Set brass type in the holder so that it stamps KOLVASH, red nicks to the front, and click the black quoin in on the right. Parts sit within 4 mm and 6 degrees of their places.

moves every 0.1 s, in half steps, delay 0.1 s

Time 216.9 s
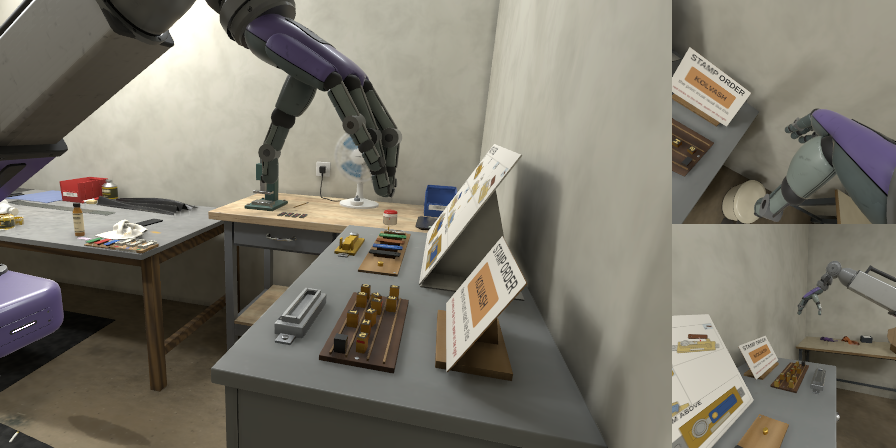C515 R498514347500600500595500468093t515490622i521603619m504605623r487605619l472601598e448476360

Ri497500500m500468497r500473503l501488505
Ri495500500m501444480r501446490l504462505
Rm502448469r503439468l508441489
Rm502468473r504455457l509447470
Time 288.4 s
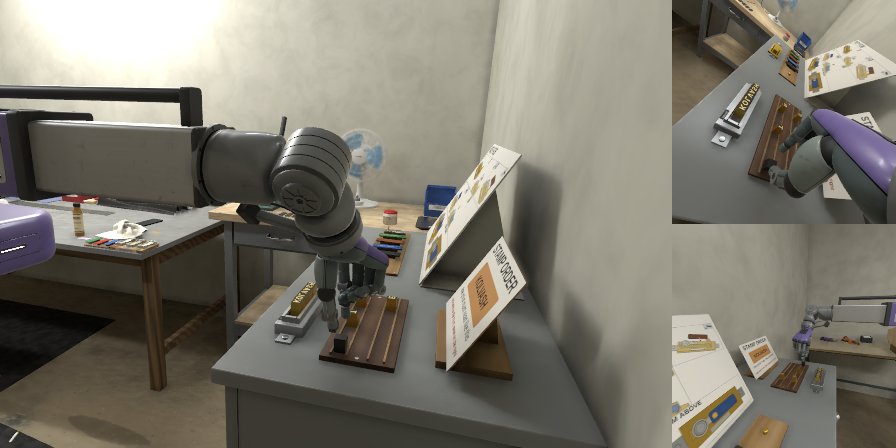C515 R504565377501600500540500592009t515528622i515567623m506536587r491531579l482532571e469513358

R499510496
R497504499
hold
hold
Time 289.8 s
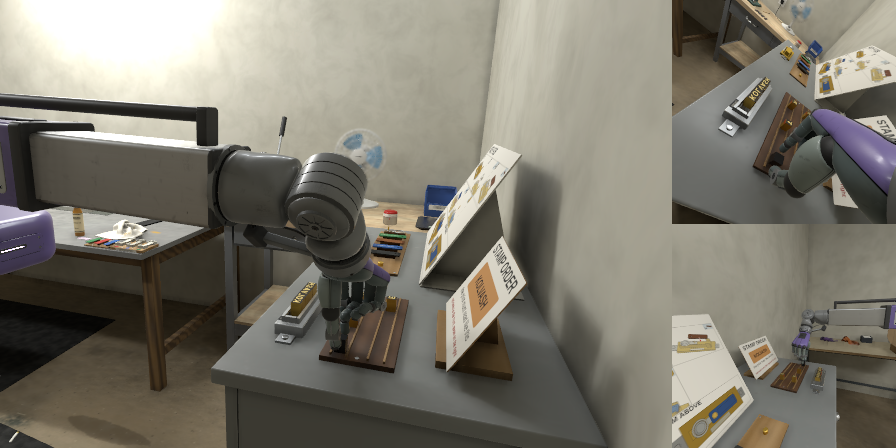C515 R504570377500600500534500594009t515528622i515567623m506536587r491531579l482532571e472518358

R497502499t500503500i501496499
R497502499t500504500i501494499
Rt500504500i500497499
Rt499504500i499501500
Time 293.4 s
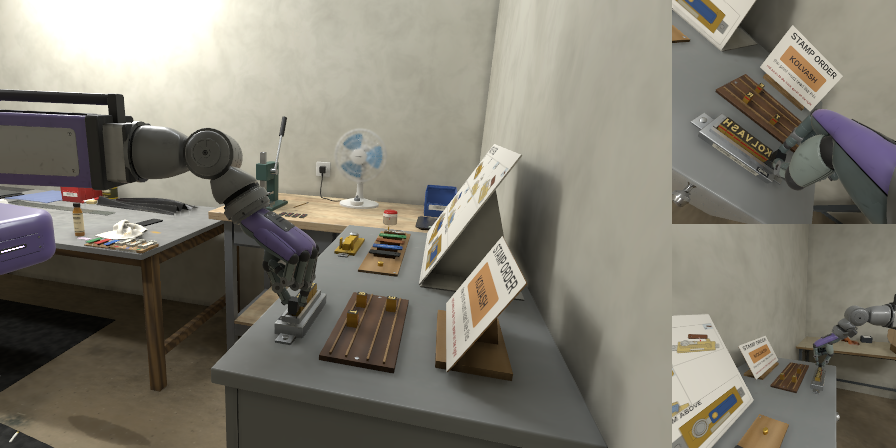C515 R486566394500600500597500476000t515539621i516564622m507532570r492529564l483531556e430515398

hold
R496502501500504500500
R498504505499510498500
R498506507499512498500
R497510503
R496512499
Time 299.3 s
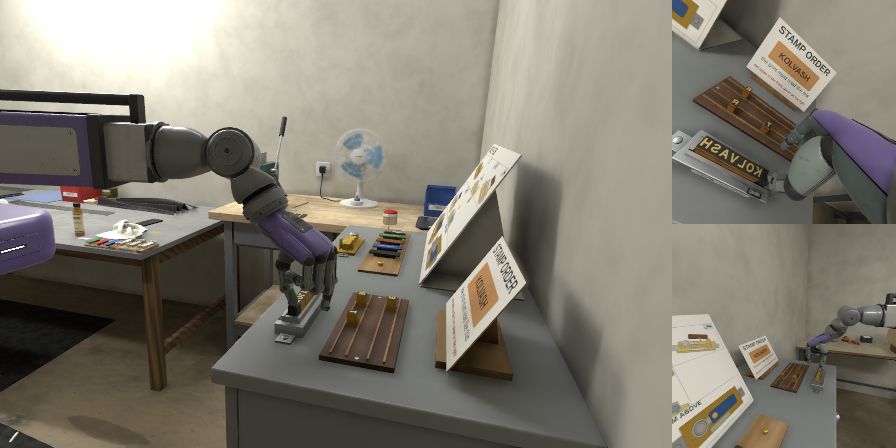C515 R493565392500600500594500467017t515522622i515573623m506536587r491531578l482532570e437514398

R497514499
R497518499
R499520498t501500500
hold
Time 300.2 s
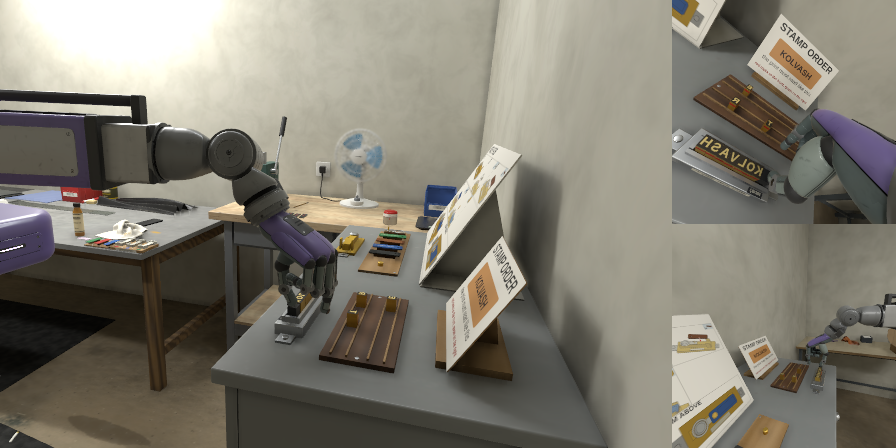C515 R493566392499600501594501467018t514522621i515573623m506536587r491531578l482532570e438515398

R497442492499498496500
R499410484499496498500t500501500
R500412470499492498500t499499499
R504432463500488500500t499499499
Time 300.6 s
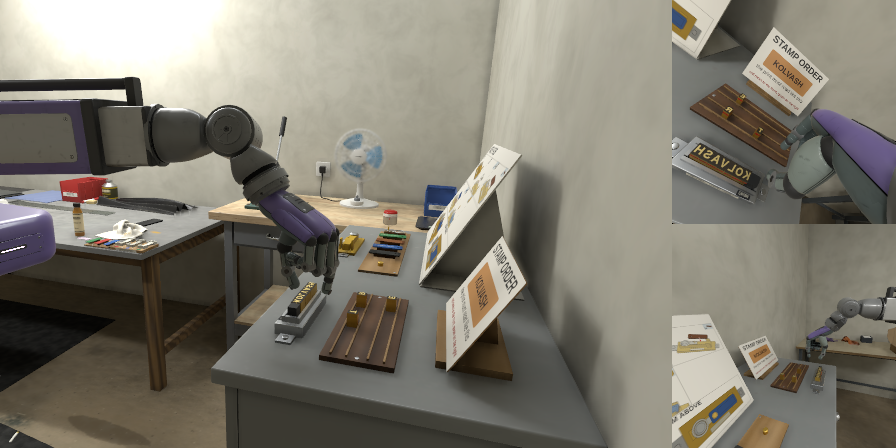C515 R493556390500600500595500468016t516523623i515573623m506536587r491531578l482532570e438507397

R505462465500488500500
R504484475500492500500
R500498487
hold
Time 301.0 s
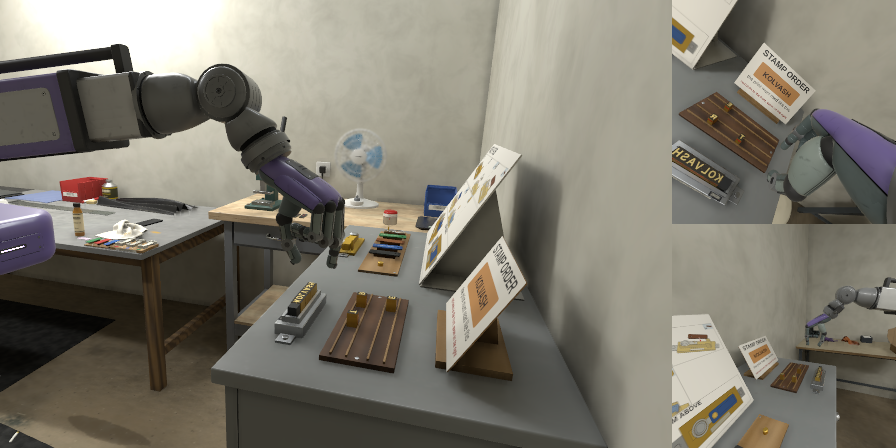C515 R494546384500600500597500475017t515522622i515573623m506536587r491531578l482532570e439499390

hold
hold
hold
hold
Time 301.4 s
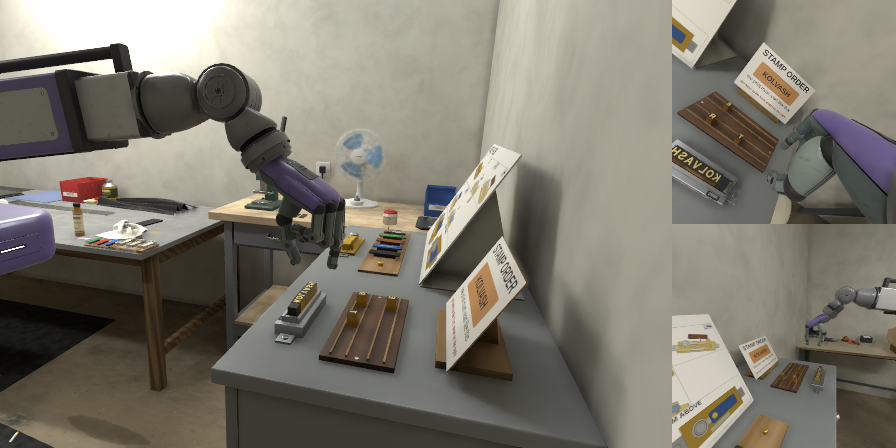C515 R494546383500600500597500475017t515522622i515573623m506536587r491531578l482532570e439499389

hold
hold
hold
hold
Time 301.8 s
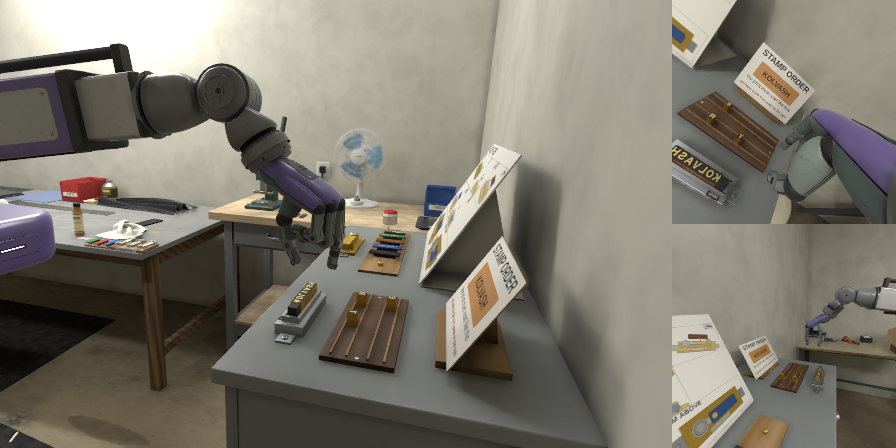C515 R494546383500600500597500475017t515522622i515573623m506536587r491531578l482532570e439499389

done
